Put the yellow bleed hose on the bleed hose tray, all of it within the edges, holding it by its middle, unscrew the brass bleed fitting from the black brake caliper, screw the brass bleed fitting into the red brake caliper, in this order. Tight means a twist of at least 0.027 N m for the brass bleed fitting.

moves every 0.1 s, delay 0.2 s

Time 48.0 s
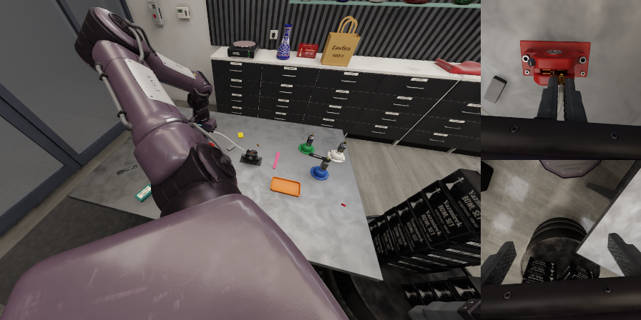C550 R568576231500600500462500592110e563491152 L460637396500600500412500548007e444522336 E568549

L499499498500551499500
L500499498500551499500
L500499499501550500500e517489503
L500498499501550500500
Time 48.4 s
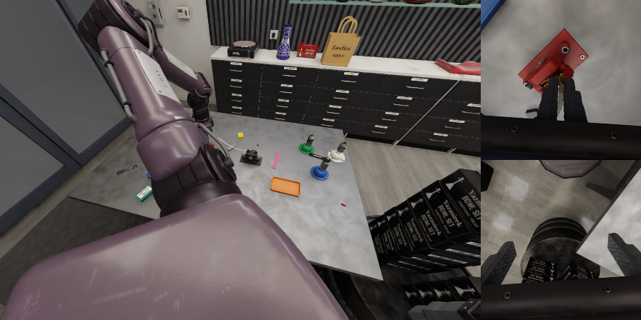C550 R567576231500600500462500592110e563491152 L460637396500600499462501593007e448519336 E568549

L500499498500551500500
L500499498500551500500
L499499498500550500500
L499499499500550500500
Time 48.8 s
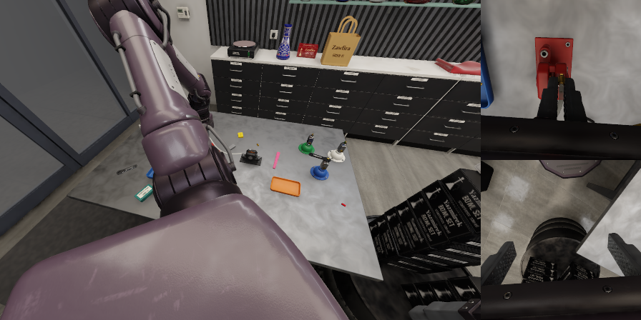C550 R567576231500600500462500592110e563491152 L460637396500600499538501592007e455514338 E568549

L499499499501551500500
L499498499501551499500
L500499499500550500500
L500499499500550500500
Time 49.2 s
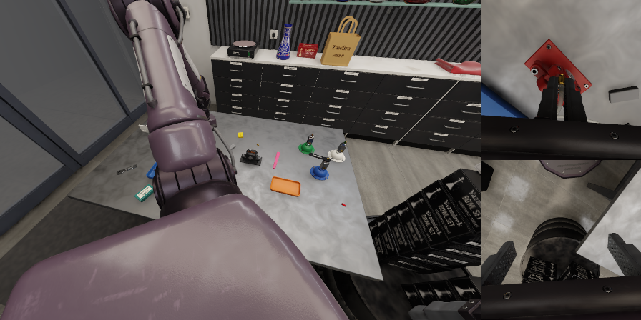C550 R567576231500600500462500592110e563491152 L460637396500600500596500529007e464511339 E568549

L500499499500551500500
L499499498500551500500
L499499498500551500500e522501506
L499498499500551500500
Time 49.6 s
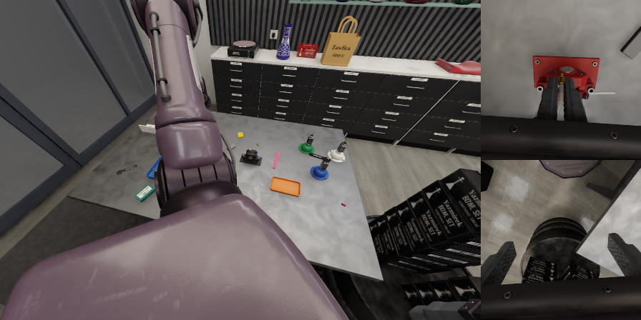C550 R567576231500600500462500592110e563491152 L460637396499600500593501462007e470510340 E568549

L500498499500550499500
L500498499500550499500
L499498499500550500500
L499498499500551500500
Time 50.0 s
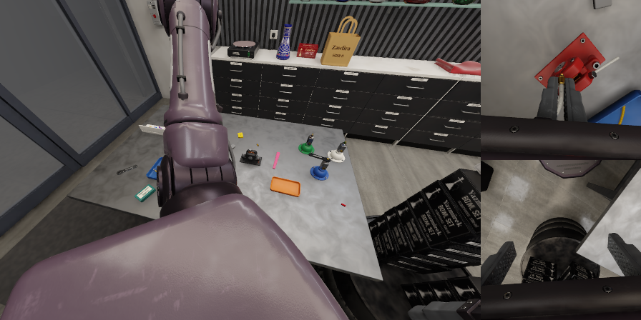C550 R567577231500600500462500592110e563491152 L460637396500600500539500408007e479511343 E568549

L500498499500551500500
L500498499500550500500
L499498499500547500500
L499498499500529500500
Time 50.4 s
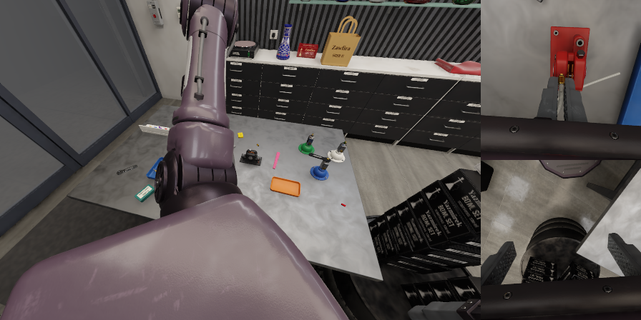C550 R567576231500600500462500592110e563491152 L460636396500600500454500411007e489514345 E568549

hold
L499499498500501499500
L499499498
L499499499501500500500
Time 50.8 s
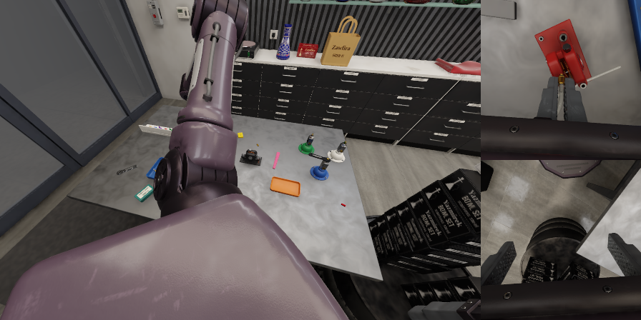C550 R567576231500600500462500592110e563491152 L460636396500600500433500426007e492515345 E568549

hold
hold
hold
hold
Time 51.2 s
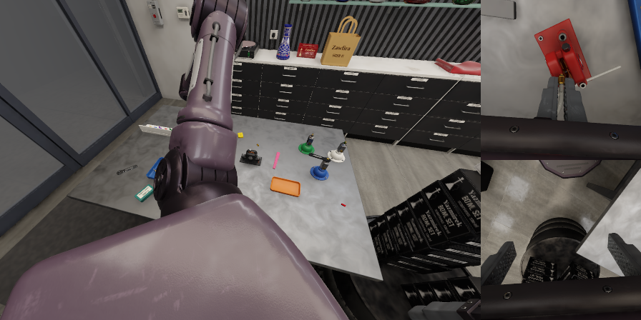C550 R567576231500600500462500592110e563491152 L460636396500600500433500426007e491515345 E568549

hold
Le489495498
Le479491495
Le477492495
Le478493495
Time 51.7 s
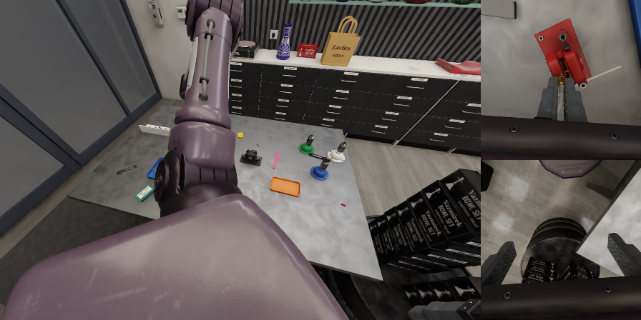C550 R567577231500600500462500592110e562491152 L460636396500600500433501426007e489514345 E568549

Le478495495
Le478497495
Le477498496
Le477500496
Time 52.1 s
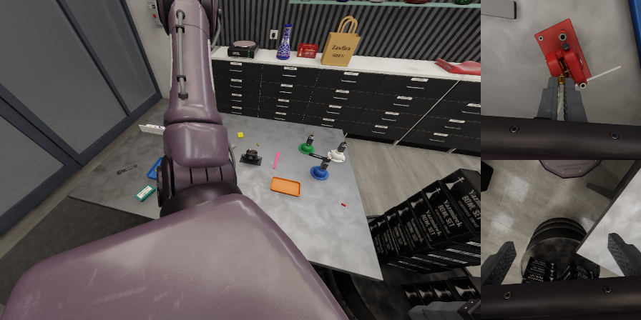C550 R567576231500600500462500592110e563491152 L460636396500600500433501426007e477510342 E568549

R496501504502500500500 L500494499e483498495
R492504513505500501500e516507506 L499485499e494493493
R489508523508499502500e524511510 L499475499e502487490
R486511534511499502500 L501468498e504484487
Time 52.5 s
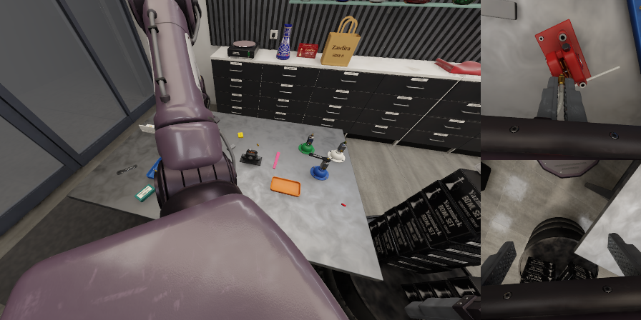C550 R566577233500600502462498592110e563491152 L461634396501600500433501426007e470509340 E568549

R482512541514499502500 L501463498
R479513544515499503500 L499462499
R478513544515499503500 L499462498499500500500
R479513545515499503500 L502462497
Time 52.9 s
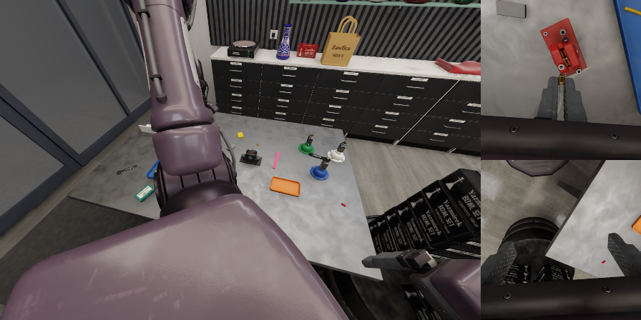C550 R559582249496598519461481590110e572495158 L460620396500600501433501426007e471501333 E568549

R481512543515499503500e509503528 L507467494500499500500e491487480
R483511538514499503500e505501527 L513473490e469493479
R483510535513499502500 L516477486500498500500e460500482
R481511538514499502500 L525484479499497500500e465505486
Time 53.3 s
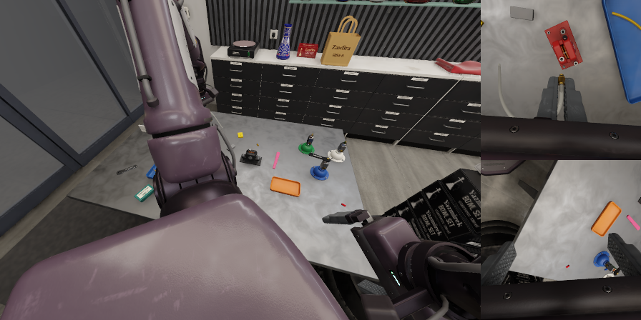C550 R551588268491592539461461583110e578498170 L463605394500600501433500426007e471494324 E568549

R481513543515499502500 L535490473499496500500e472507490
R481514545515499503500 L541495470500495501500e475510495
R481513545515499503500 L543499469500495500500e475515502
R481512542515499503500 L542500469499495500500e477521509
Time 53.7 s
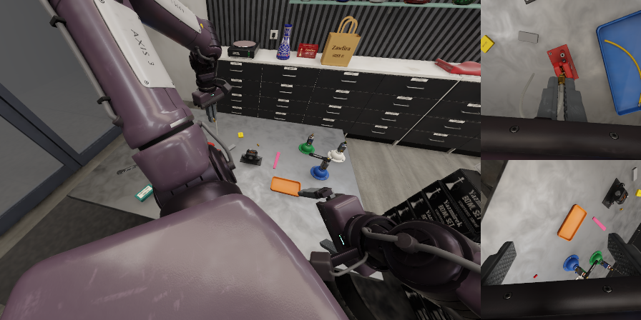C550 R542594289486580559462441571110e584503190 L478599383500600501438500422007e452496316 E568549

R482511539514499502500 L541500469499495500500e480527517
R486509530511499501500 L541499468500495500500e487525520
R490506520507500501500 L541499469500495500500e499516519
R496503509504500501500 L537499471500496500500
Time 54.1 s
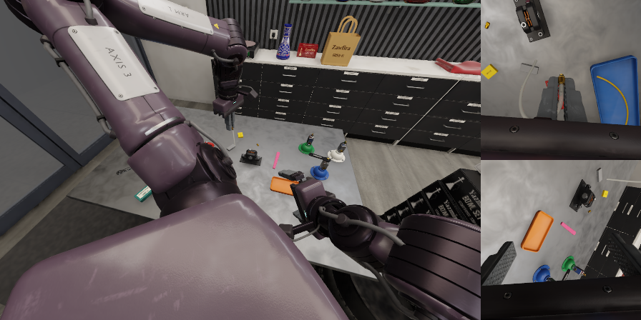C550 R534600306482567572463427558110e585512204 L497599370500600501444500417007e443506321 E568549

L532499475500496500500
R500499499 L524499481499497499500e511500509
R499499499 L515500487499498499500e509498505
L506499493
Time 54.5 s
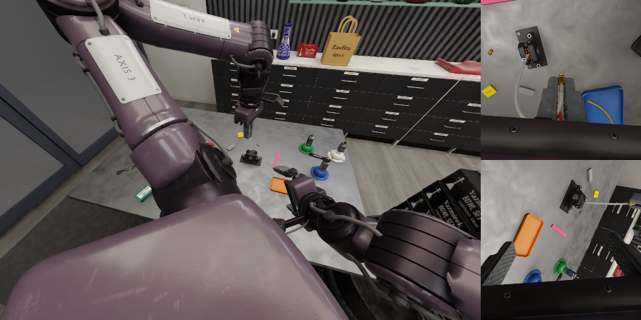C550 R533600309482564574464425556110e585514207 L510599360499600501449500414007e446508326 E568549

L502499497
hold
hold
hold
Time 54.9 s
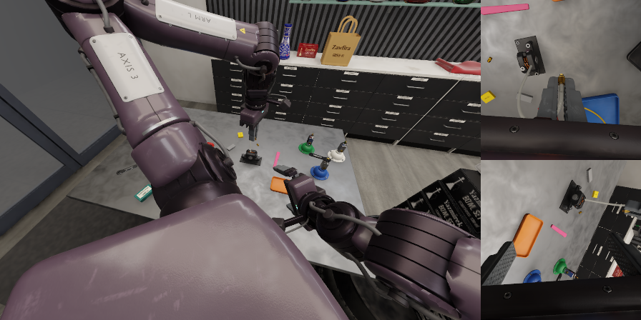C550 R533600309482564574464425556110e585514207 L514599358500600500450500413007e448508327 E568549

hold
R499499498
R499499497
hold
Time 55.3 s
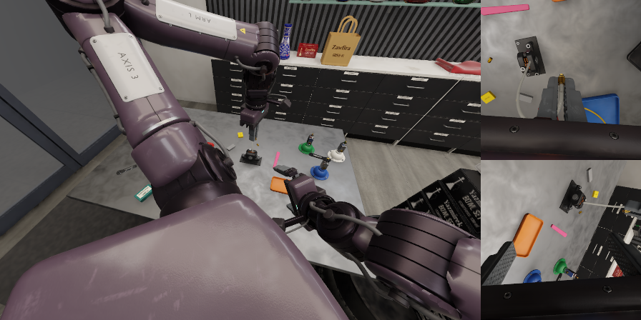C550 R533600309482564574464425556110e585514207 L514599358500600500450500413007e448508327 E568549

R499499498
hold
hold
hold
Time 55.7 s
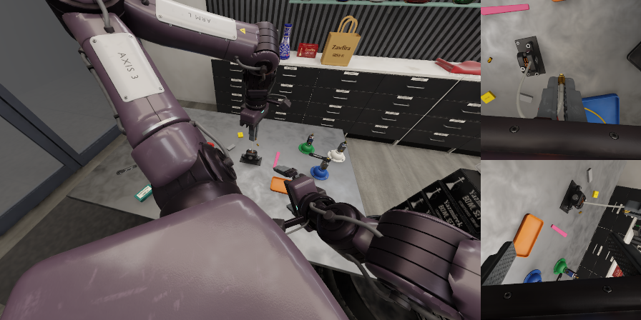C550 R533600308482564574464425556110e585514207 L513599358500600500450500413007e448508327 E568549

L494498501500497501500
L489498504499494503500
L485497506498492504500
L480496508498489505500
L477496511498487507500
